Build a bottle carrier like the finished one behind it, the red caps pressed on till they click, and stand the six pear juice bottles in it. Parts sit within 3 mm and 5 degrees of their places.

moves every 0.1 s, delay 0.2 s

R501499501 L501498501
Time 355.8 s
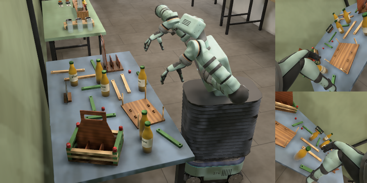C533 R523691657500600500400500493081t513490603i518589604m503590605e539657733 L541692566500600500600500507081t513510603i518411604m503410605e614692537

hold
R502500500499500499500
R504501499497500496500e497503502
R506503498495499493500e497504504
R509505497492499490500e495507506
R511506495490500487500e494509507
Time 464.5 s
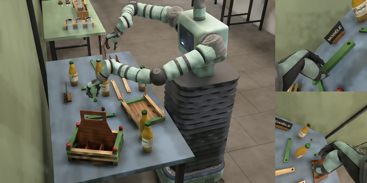C533 R458695673500600500413500549034t513516604i518562605m503562605e492654735 L437732597500600500598500518015t514478605i519450606m503450605e524683564

L523489489501519499500
L526492489500519499500
L527495490500519500500
L527496492501519500500
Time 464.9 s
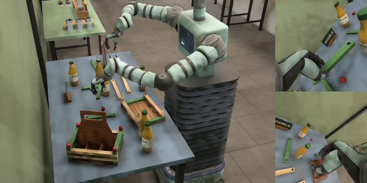C533 R458696673500600500413500549034t513516604i518562605m503562605e492654735 L445726594500600500600500492015t514478605i519450606m503450605e529683551

L528496493500519499500
L528496496500519499500
L528495500501519500500
L528495503501519500500
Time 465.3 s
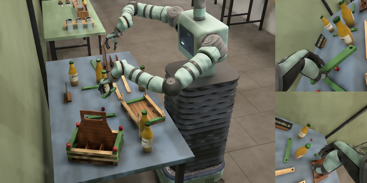C533 R458695673500600500413500549034t513516604i518562605m503562605e492654735 L457724590500600500593500464015t514478605i519450606m503450605e538683539

L528496506500519499500
L527496510500519499500
L525496514501519499500
L522496517500519500500
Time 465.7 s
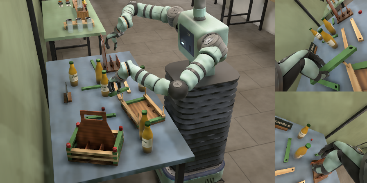C533 R458695672500600500413500549034t513516604i518562605m503562605e492654735 L469723592499600500579500439015t514478605i519450606m503450605e544683533

L521496519500519500500
L521497519500519499500
L520498517500518499500
L517500514501515500500
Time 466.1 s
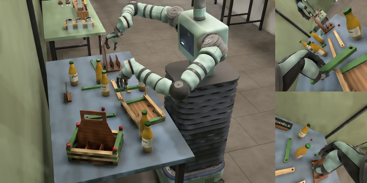C533 R458695672500600500413500549034t513516604i518562605m503562605e492654735 L478722600499600500559500419015t514478605i519450606m503450605e545683531

L513502512501511500500
L510508509500506500500
L507512506500502499500
L504508503
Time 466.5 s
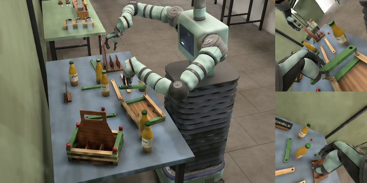C533 R458695672500600500413500549034t513516604i518562605m503562605e492654735 L485723606499600500541501409015t514478605i519450606m503450605e544684533

L502502500500500500500
hold
hold
hold
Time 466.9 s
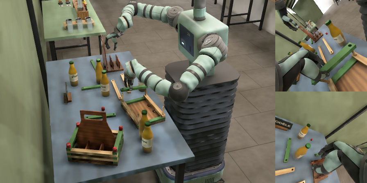C533 R458695673500600500413500549034t513516604i518562605m503562605e492654735 L486726607500600500541500409015t514478605i519450606m503450606e545686533

L501499500
hold
L500499501
hold
L501499500
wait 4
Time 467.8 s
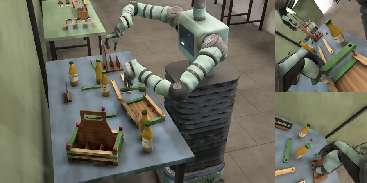C533 R458695673500600500413500549034t513516604i518562605m503562605e492654735 L486726607500600500541500409015t514478605i519450606m503450606e545686534

hold
L500500500501500498500
L500501500503500496500
L500501500504500495500
L500502499504499495500
L500505499502499497500
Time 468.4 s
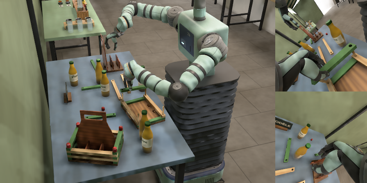C533 R458695673500600500413500549034t513516604i518562605m503562605e492654735 L486727607504600503541501409015t514478605i519450606m503450606e544687534

L501507500500500499500
hold
L501501500
hold
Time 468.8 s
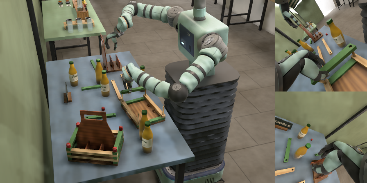C533 R458695673500600500413500549034t513516604i518562605m503562605e492654735 L485730607509599506541502409015t514478605i519450606m503450606e544688535

hold
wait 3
L501501500501500498500
L500506500503500496500
L500512500502500497500
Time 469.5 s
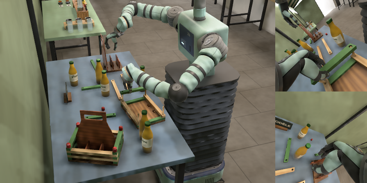C533 R458695673500600500413500549034t513516604i518562605m503562605e492654735 L485730607508599506541502409015t514478605i519450606m503450606e544688535

L501515500
L501517500
L501517500
L501513500
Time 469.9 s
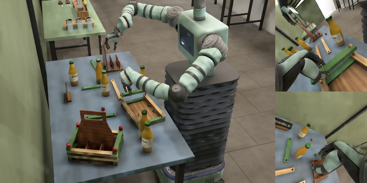C533 R458696672500600500413500549034t513516604i518562605m503562605e492654735 L485735607513599508541502409015t514478605i519450606m503450605e545691537

L501509500
L501505500
hold
hold
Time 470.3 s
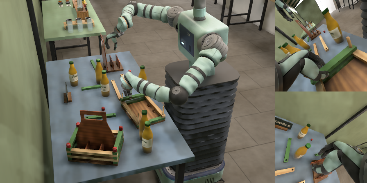C533 R458695673500600500413500549034t513516604i518562605m503562605e492654735 L485742607513599508541502409015t514478605i519450606m503450605e546695538

L501498500t501487496i499508497m500504498
L501497500t500496499i500503499m500501499
Lt500501500i500499500m500499500
Lt500501500i500499500m500499500
Lt500502500i500498500m500498500
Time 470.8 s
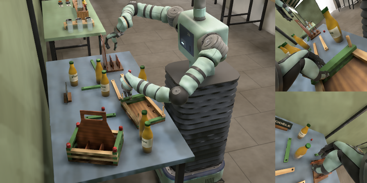C533 R458695673500600500413500549034t513516604i518562605m503562605e492654735 L485742607513599508541502409016t514478605i519450606m503450605e546695539

Lt500502500i500498500m500497500
Lt500505500i500493500m500493500
Lt500507500i499489500m500490500
Lt499504500
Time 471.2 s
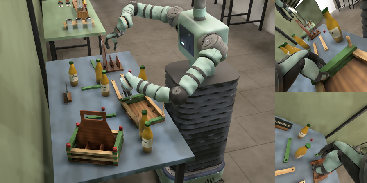C533 R458695673500600500413500549034t513516604i518562605m503562605e492654735 L485742607512599508541502409023t514481605i519446606m503446605e546695538

Lt499501500
Lt499499500
L501497500t499500500i500498500m500498500
L501488500t500504500i500495500m500495500
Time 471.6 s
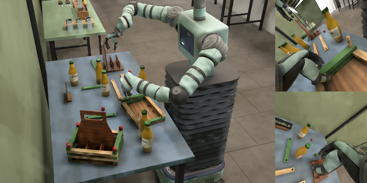C533 R458695673500600500413500549034t513516604i518562605m503562605e492654735 L485742607512599508541502409035t513485605i518437606m503438605e546695538

L500477499499501501500
L496467495498503504500
L490463489497505507500
L479472478497506508500
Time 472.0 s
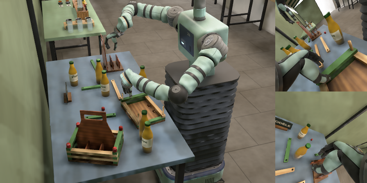C533 R458695673500600500413500549034t513516604i518562605m503562605e492654735 L485735606511599507540502408042t513488605i518433606m503433606e545692537

L468485469496507508500
L463498466496507508500
L463507466497507509500
L467514468497506509500
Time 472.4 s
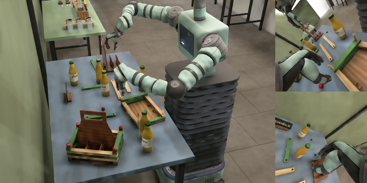C533 R458695673500600500413500549034t513516604i518562605m503562605e492654735 L473726596500600501531501405044t513489605i518432606m503433606e542685536

L471517472496505509500
L477520478497505508500
L484523484498504507500
L491522490498503506500
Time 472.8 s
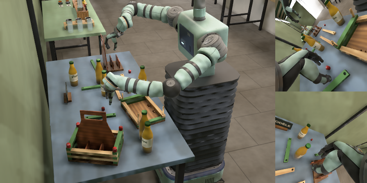C533 R458695672500600500413500549034t513516604i518562605m503562605e492654735 L458733582487599498522501402044t513489605i518432606m503433606e537686542

L496519495498502504500
L500511498
L502503500499500501500
hold
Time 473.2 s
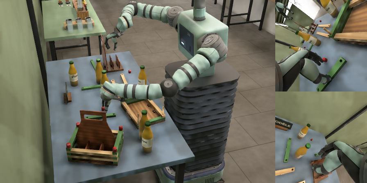C533 R458695673500600500413500549034t513516604i518562605m503562605e492654735 L454742578481598497517500402044t513489605i518432606m503433606e535690547

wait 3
L501498500
L501497500
hold
hold
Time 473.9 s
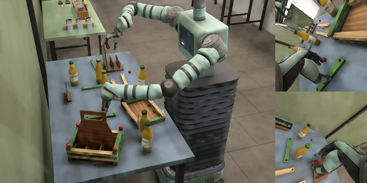C533 R458695673500600500413500549034t513516604i518562605m503562605e492654735 L454742579480598496517499402044t513489605i518432606m503433606e535690547

hold
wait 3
L502507500t500494500i500505500m500505500
L502516500
L502518500t500494500i500506500m500505500
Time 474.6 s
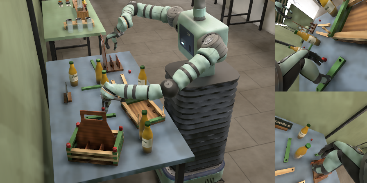C533 R458695673500600500413500549034t513516604i518562605m503562605e492654735 L454744578480598496517499402042t513488605i518433606m503433606e535690548

L502516500t500495500i500507500m500506500
L502513500t500495500i500507500m500506500
L501508500500500500500i500507500m500506500
L501503500t500495500i500507500m500506500
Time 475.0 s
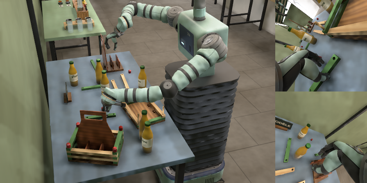C533 R458696673500600500413500549034t513516604i518562605m503562605e492654735 L454751579480598496517500402030t513482605i518440606m503440606e535693550

Lt500495500i500507500m500506500
Lt500495500i500507500m500506500
Lt500500499i500502499m500506499
Lt500496499i500505499m500501499
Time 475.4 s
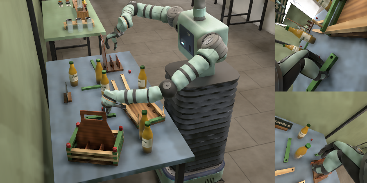C533 R458695673500600500413500549034t513516604i518562605m503562605e492654735 L454753579481598496517500402018t513478605i518447606m503447606e535694552

Lt501488497i499508497m500502498
Lt502481495i499511496m501503498
Lt502480494i499512496m501505498
hold
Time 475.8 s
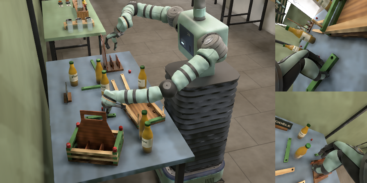C533 R458696673500600500413500549034t513516604i518562605m503562605e492654735 L454753578481598496517500402016t513478605i518449606m503448605e535694552

Lt502482494
Li499513495
Li499509497
Lt502483495
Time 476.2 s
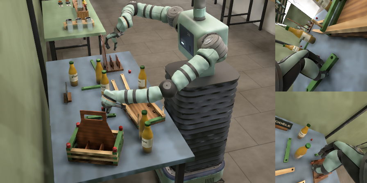C533 R458695673500600500413500549034t513516604i518562605m503562605e492654735 L454753578481598496517500402015t513476604i518449606m504448605e535693552

hold
Li499510497
hold
hold
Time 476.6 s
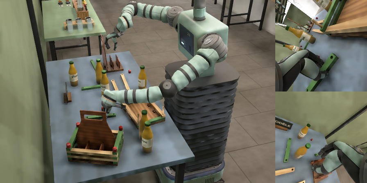C533 R458695673500600500413500549034t513516604i518562605m503562605e492654735 L454753578481598496517500402015t513476604i518449606m504448605e535693552

hold
hold
hold
R509502499500496500500t500495500i500505500m500505500 L502489500
R517507499500492500500 L504479499500499500500
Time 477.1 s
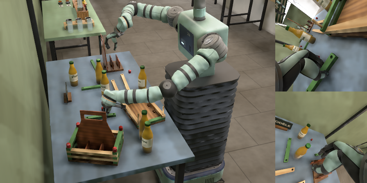C533 R458695673500600500413500549034t513516604i518562605m503562605e492654735 L454753578481598496517500402015t513476604i517448606m504448605e535693552

R523513499500488500500 L514472498500498500500
R527519499500485500500 L525468496500497500500
R527524499500484500500 L536469493501496500500e530492460
R524529499500483500500 L543472492501495500500
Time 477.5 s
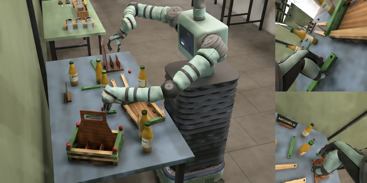C533 R464699672500600500408500539042t513512604i518567605m503567605e493657737 L456746578481598496519499402015t513476604i517448606m504448605e538692546

R517534499500482500500 L547476491501495500500
R511537500500482500500 L548479491501496499500
R507537500500483500500 L549481491501496499500
R505537500500483500500 L549482491501496499500
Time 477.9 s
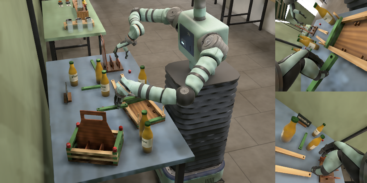C533 R474713672500600500401500514043t513512604i518567605m503567605e499669744 L474733575480598494526500403015t513475604i517448606m504448605e554689528

R504535500500484500500 L550483491500496499500
R503531500500485500500 L549484491500495499500
R501525500500488500500 L546486491501496499500
R501519501499490501500 L543487492501496499500
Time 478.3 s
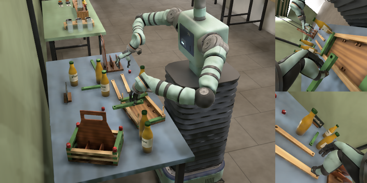C533 R476729672500600501401500488043t513512604i518567605m503567605e507679749 L495726571480598493532500405015t513475604i517448606m504448605e572682516

R501511501 L538490493
R501503501500499500500 L533494494500497500500
L526499495500497500500
R500498500500500500500 L519503496
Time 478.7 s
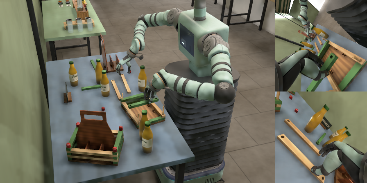C533 R476738672499600500403500474043t513512604i518567605m503567605e510682751 L514721567481598492537500407015t513475604i517448606m504448605e590672510

L511503498501499499500
hold
hold
hold
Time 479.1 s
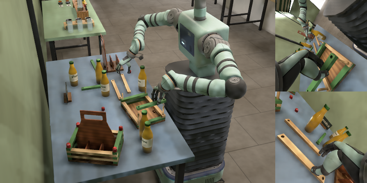C533 R476738672500600500403500474043t513512604i518567605m503567605e510682751 L522722565482598492541500409015t513475604i517448606m504448605e598666509

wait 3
R501499501
hold
hold
R501498501 L501498500
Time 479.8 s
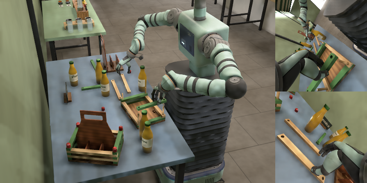C533 R476739672500600500403500474043t513512604i518567605m503567605e510682751 L522722565482598492541500409015t513475604i517448606m504448605e598666509

R501493501e505502501 L501493500e500497500
R500486500e510501500 L501486500499500501500e501489501
R501479501e512495499 L502479501e501481501
R502474501e511490499 L502474501e500476501
R502472500e509489499 L501471501e500475501
